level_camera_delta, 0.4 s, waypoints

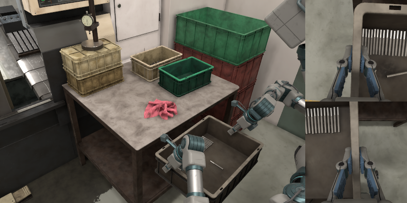R 399 789 912, -34 88 34, 71 0 70, 12. L 75 798 689, -33 89 32, 71 1 71, 12. Base. Camera 1526, 1 56 83, 100 -1 0

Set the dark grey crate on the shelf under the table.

R574620568500502500488 L571619572500503500488 B500500500
